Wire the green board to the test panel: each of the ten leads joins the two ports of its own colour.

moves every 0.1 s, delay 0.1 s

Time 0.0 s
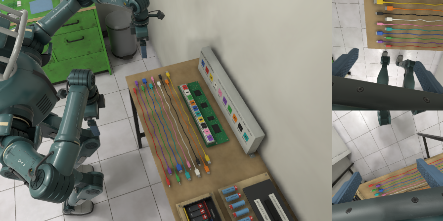C556 R444710387500600500487500599110e434667313 L482710480500600500513500401110e420672520

hold
B501499501
B504495502
B507491504
B511486505
B515482507
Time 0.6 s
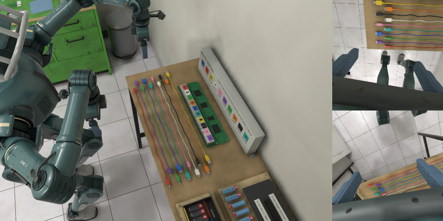C556 R446710386500600500487500599110e437667312 L483710479500600500514500401110e421672519

B518478509
B521475511
B524472512
B526469513
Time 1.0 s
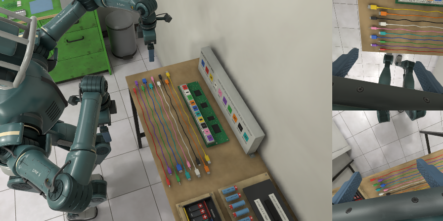C556 R455710380500600500484500599110e448667306 L490710474500600500517500401110e427672512

B527467514
B528466515
B530465515
B531464515
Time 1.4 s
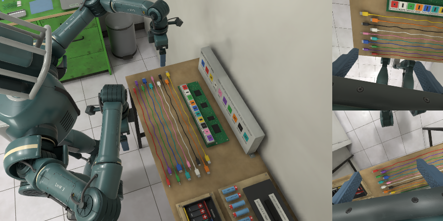C556 R471710371500600500480500598110e467667297 L501710467500600500521500402110e437672502

B530464516
B529464516
B529465515
B527467514
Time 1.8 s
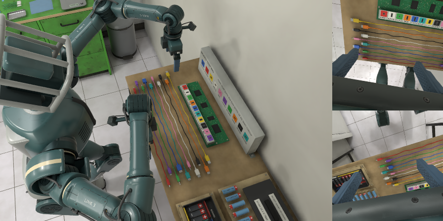C556 R488710362500600500475500597110e488667288 L514710460500600500526500403110e448672491

B525470513
B523473511
B521475510
B518479509
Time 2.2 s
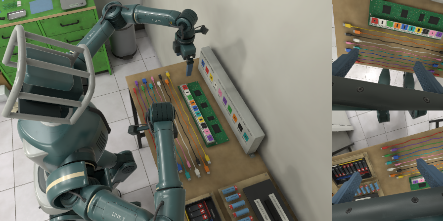C556 R503710355499600500471500596110e506667281 L525710454500600500529500404110e458672483

B514483508
B510487506
B507491504
B504495502
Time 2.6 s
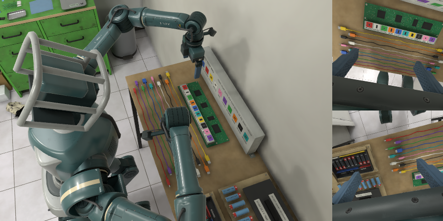C556 R512710352499600500469500595110e517667278 L532710451500600500532500405110e464672478

hold
hold
hold
hold
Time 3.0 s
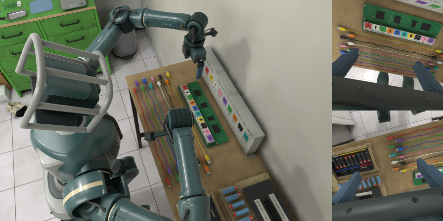C556 R514710351500600500468500595110e519667277 L533710450500600500532500405110e465672477

R501502500500501500460 L499501501500499500460
R503509502499507497460 L492507505502494499460
R505516504497513494460 L485513510505489498460
R505520506497516493460 L480517514506485497460
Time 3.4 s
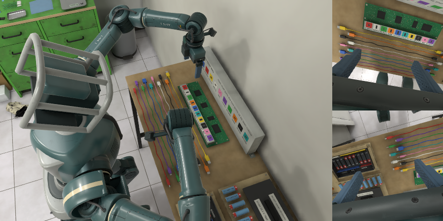C556 R514711351500600500471500596102e519667278 L532711451500600500534500406100e463672479

R506521506497517493460 L478519516507483496460
R507521505497517494460 L478520516507483497460
R507521505497516493460 L478519515507483497460
R507521505497516493460e504495518 L478520515507483497465
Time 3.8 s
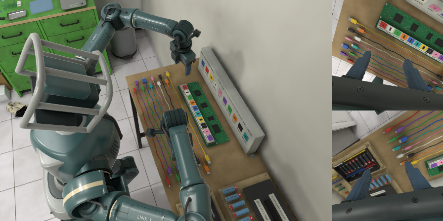C556 R517721354510599492499508600062e521666283 L522720458504599512558507419060e454675486

R506520505497517493500 L477520516507483497500
R506520505497517493500 L478520516506483497500
R506521505497517493500 L478520515506483497500
R506521505497517493500 L478521515507483497500
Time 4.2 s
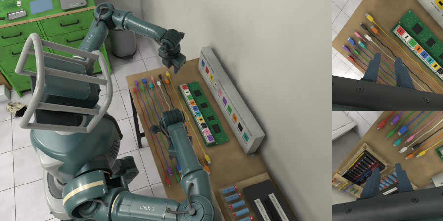C556 R520731356518597483525512596026e524665292 L512729465505597523578511438025e446678490

R506521505497516493500 L478521515507483497500
R506521505497516493500 L479521515507483497500
R506521505497517493500 L479521515507483497500e488506504
R506521504497517493500 L479521515507483497500
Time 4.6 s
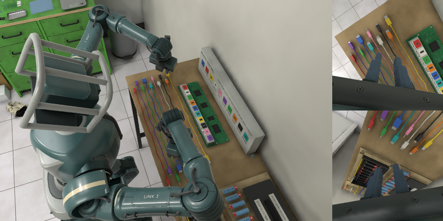C556 R523740358522594473550513586022e527666303 L503738472502594535592512462025e439683493

R505522504497516493500 L479521515507482497500
R505522504497516493500 L479522515507482497500
R505521504497516493500 L479522514507483496500
R505521504497517493500e501509524 L479523514507483497500
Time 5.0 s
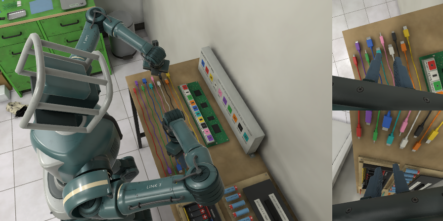C556 R525750360524589462571510569022e529670314 L493748479496590544599510489025e434686495

R505521504497517493500 L480524514507483497500
R504522504497516494500 L482525513507483497500
R504522503497516494500 L483525512507484497500
R503521502498514494500 L487523509505487497500
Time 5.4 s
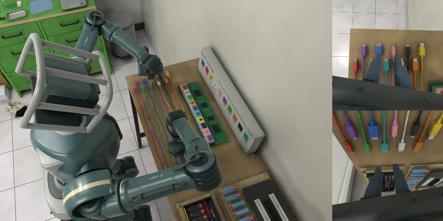C556 R527760362521585451588505548022e529676324 L484759485487585552599505516025e432691496

R502519502499511495500 L492521505504490498500
R501511501499506497500 L496512502502494499500
L499504501
hold
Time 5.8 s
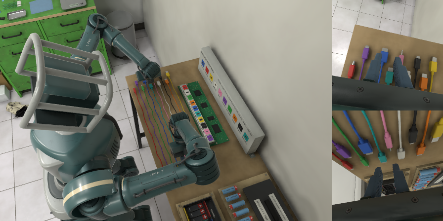C556 R528767362519582445595500532022e530682330 L480767488481582555595500532025e433695496

hold
R499506497 L498505501
R498512493501500501500 L495511503
R497515492 L495515504
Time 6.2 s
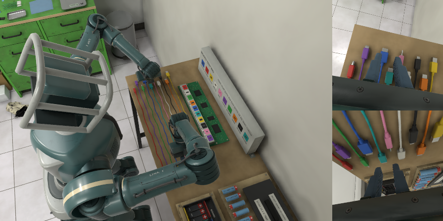C556 R528768362519582445595500532022e530682330 L480767488482582554595500532025e432695496

R498516494 L497515503e501501500
R499514497 L498512501
R500509499 L499508500
R500505500 L499505500
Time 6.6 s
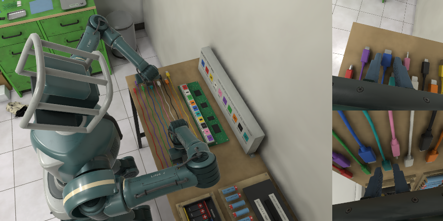C556 R527775359518582446595501532022e531686329 L478774489482582554595500532025e432696496

hold
R500500500
R500499500500500500478 L500499500500500500475
hold
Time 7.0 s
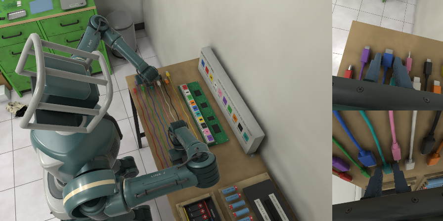C556 R527776359518582446595500532022e531687329 L478776489481582554595500532025e433697496

R500500500 L500500500
hold
R500499500 L501499500
R500490501502500501500 L502490499499500499500
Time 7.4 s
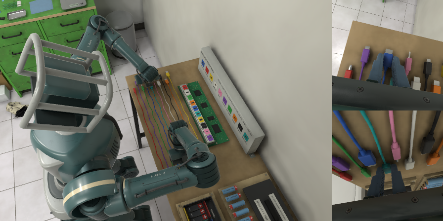C556 R527776359518582446595500532015e531687329 L478775489481582554595500532017e433697496

R501480504504500501500 L504480497496500498500
R502475510509500503500 L508475493491500497500
R503474515514500505500 L514474490486500495500
R504476520516500506500 L518476487484500494500
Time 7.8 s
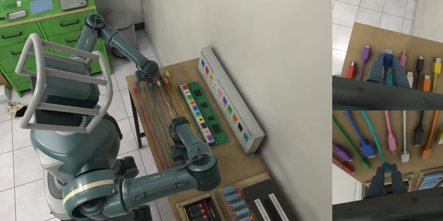C556 R527769361516586452595500532015e531682324 L480768488484586548595500532017e429695497

R505480524516500506500 L521480484483500494500
R506484527517500506500 L524485483483500495500
R506488529517500506500 L525488482483500495500
R506490530516500506500e501502493 L526490481484500494500
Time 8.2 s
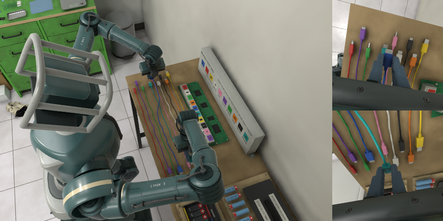C556 R530759372508597476595500532015e531679315 L489759481492597524595500532017e426692497

R507491531517500506500 L526492481484500494500
R507493531517500506500 L526493481483500494500
R506495530517500506500 L526494481483500494500
R506495531517500506500 L526496481484500494500e512498498
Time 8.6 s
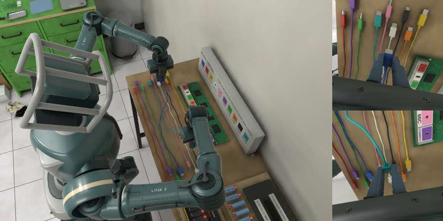C556 R533755385499600501595501532015e532681312 L501755472500600499595500532017e430692496

R507496532517500506500 L527497480484500494500
R507497531516500505500 L527496481483500494500
R507497531516500505500 L526497481483500494500
R506498532517500506500 L526498480483500494500
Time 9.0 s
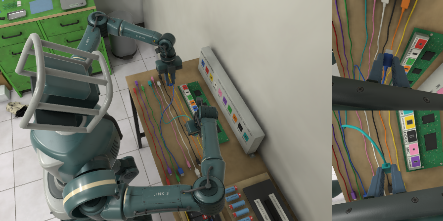C556 R536754399491596526595500532015e533688311 L513753463508596474595500532017e436692496

R506499532517500506500 L527499480483500494500
R507500531517500506500 L527500480484500494500
R506501531517500506500 L527501480484500494500
R506502531517500506500 L527502481483500494500
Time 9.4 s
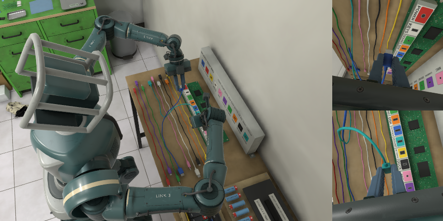C556 R539753413482585550595501532015e534698313 L525753454516585450595500532017e442696494

R507504531517500506500 L526504481483500494500
R506509531516500506500 L525509481484500494500
R506512528516501505500 L523513483484500494500
R504515519512501504500 L517515488488499495500
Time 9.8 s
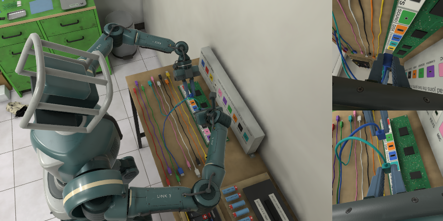C556 R542755425476570567594501533015e532712318 L535754447522570432595500531017e450704491

R502517510508500503500 L509516493493499497500
R501511504504500501500 L504510497496500499500
hold
R500500500
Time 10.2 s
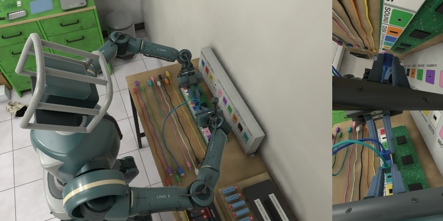C556 R544762433473556578595501532015e529722321 L541761442526557422595500532017e454712488

hold
hold
hold
hold
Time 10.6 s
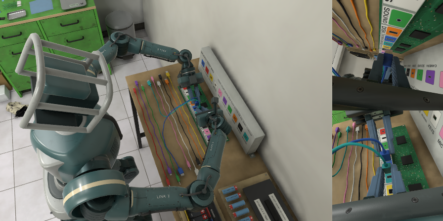C556 R544762433473557578595500532015e530722321 L541761442526557422595500531017e454712488

hold
hold
hold
R499505499501501499500 L498505501
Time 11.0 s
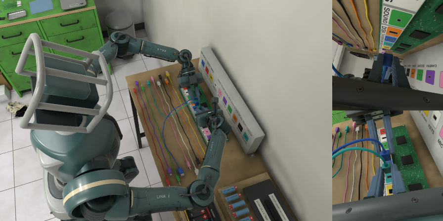C556 R544762433473557578595500532015e530722321 L541761442526557422595500531017e454712488

R498509498502501499500 L497510502
R498510498 L498510502e498500500
R500508500 L499508501
R500507500 L500507500
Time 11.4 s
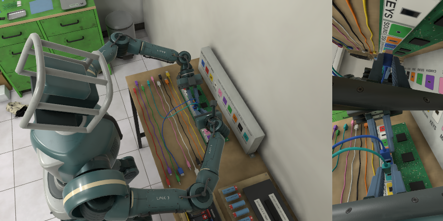C556 R543765432474556579595499531015e529724320 L540764443526557422595500531017e454713488

R500507500 L500507500
R500508500 L500508499
R500511500 L500511500
R500515500 L500514500
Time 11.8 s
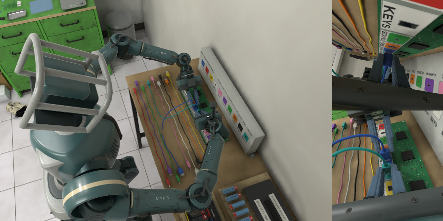C556 R543767432475555579595499531015e528726320 L540766443526557422595500532017e455714487

R500518500 L500518500
R500518500 L500517500
R500516500
R500512500 L500508500
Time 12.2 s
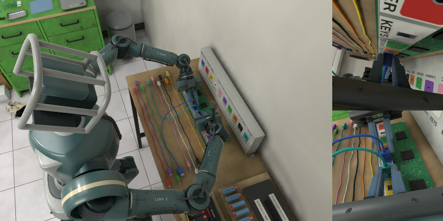C556 R543768432475553581595498531015e527727320 L540768443527555421595499532017e455716487

R500504500497500499500 L500503500
R500501500 L500500500
R500499500 L500498500
R500498500
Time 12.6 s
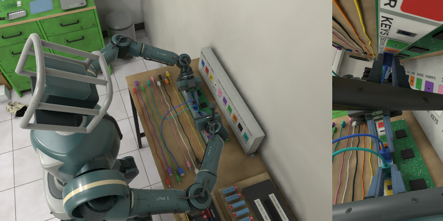C556 R543769432475555580595498531015e528727320 L540768443526557422595500531017e455715487

hold
hold
R500498500500500500510 L500498500500500499510
R500498500500500500509
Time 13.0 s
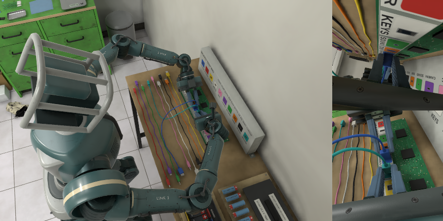C556 R543769432475556579595499531015e528726320 L540768443526557422595500531017e455715487

hold
hold
R501497496499500500500 L498496504501500501500
R503490489497500499500 L495489510503500502500
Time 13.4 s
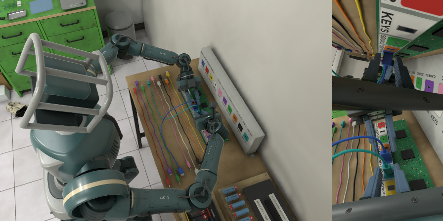C556 R543768432475556579595499531024e528726320 L540767443526557422595500531027e454714487

R504486484492500497500 L493485514508500503494
R504486482487500495497 L492486517514500504500
R504487481483500494500e509461497 L490488517517500505500
R504489480482500494500e507461501 L489490518517500506500
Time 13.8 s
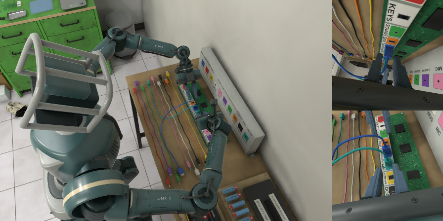C556 R545762425478568570595498531021e531717317 L537761449523570432595499532021e452708490

R504491479482500494500 L488491518517500507500
R503493478482500494500 L487492518518500507500
R502493478482500494500 L487494518518500506500
R502495478482500494500 L486495519518500506500
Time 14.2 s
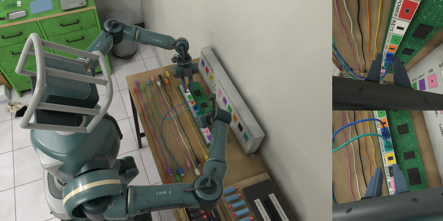C556 R546758415485586548595498532021e534701317 L532757457516587454595500532021e450698491

R503497478482500494500 L485497519518500506500e498483500
R502497478482500494500 L485498518517500506500e500483499
R501498477482500494500 L485499518517500506500
R502499477482500494500 L485500517518500506500
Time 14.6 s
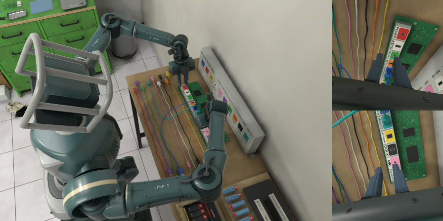C556 R547756405494597523595499532021e533691321 L525756466508597479595500532021e449691492

R502500477482500494500 L485500517518500507500
R502501477482500494500 L484501517517500507500
R501503478482500494500 L484503517517501506500
R501504478482500494500 L485504517518501506500
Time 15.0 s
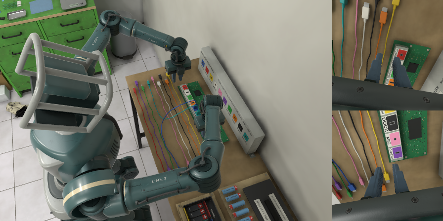C556 R548757395503600495595499532021e531685325 L518756474498600506595500532021e449687491

R501506478482500494500 L485505517518500506500
R502508478482500494500 L485508517518500506500
R502511480482500494500 L486511515517500506500
R501514483482501494500 L488514513517500507500
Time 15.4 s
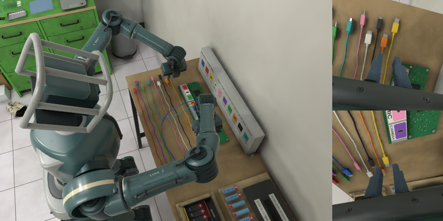C556 R548759386510595471595500533021e530683332 L513759480491595530595499531021e451685490

R500517488484500495500 L491517510516500506500
R500519492486500495500 L494519506514500505500e519504491
R500515496491500496500 L497515503509500503500e516503492
R500507499496500499500 L499507501504500501500
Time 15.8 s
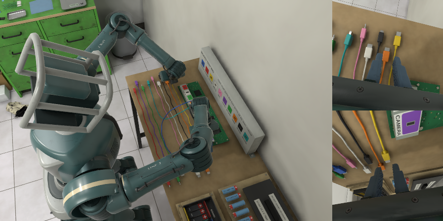C556 R548767380518583447595500532021e527688342 L508767485482583553595500531021e458687487

R500501500499500500500
R500500500
hold
R501503498 L500505502
R502509496 L498514506500499500500e498515503
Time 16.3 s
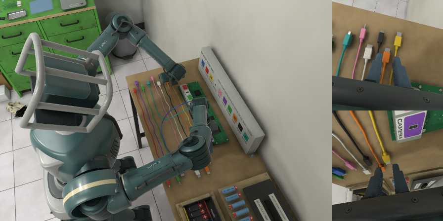C556 R548768380519582445595500532021e526690344 L508768485482582555595500531021e460687486

R502514495 L497519507e497520504
R502516496 L498517504e500512501
R501514497501501500500e500504499 L500511501499500500500
R501510498
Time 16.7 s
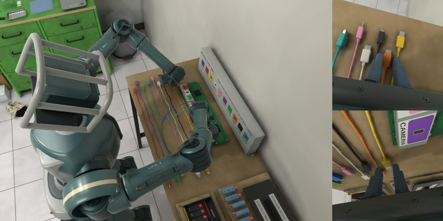C556 R549772379519582445595500532021e527693343 L507774487481582554595500532021e459693487

R500506500 L500501500500500500500
hold
hold
R500500500500499500479 L500501500500500500478
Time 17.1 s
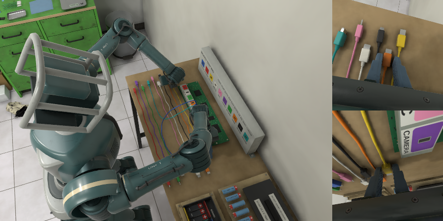C556 R549777378518582446595500531021e527694343 L507775487481582554595500532021e460693486

hold
hold
L499501500
R500498500 L499499500499500500500
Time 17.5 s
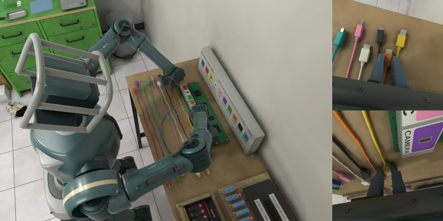C556 R549777378519582446595500532015e527694343 L508775487481582554595500532015e460693486

R500489501502500501500 L500490499497500499500
R500480503505500502500 L502481498495500498500
R500477505511501504500 L504476496490500497500
R499478507516501506500 L505477494485500495500
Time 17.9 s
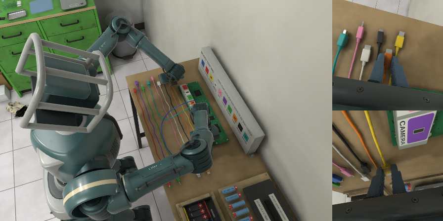C556 R549772378518584449595500532015e528690341 L508771487483584551595500532015e457691488

R499479510517500506500 L508479491482500494500
R499480514517500506500 L510481489482500494500
R499483517518500507500 L511483487482500494500
R499485518518500506500 L513486485482500494500
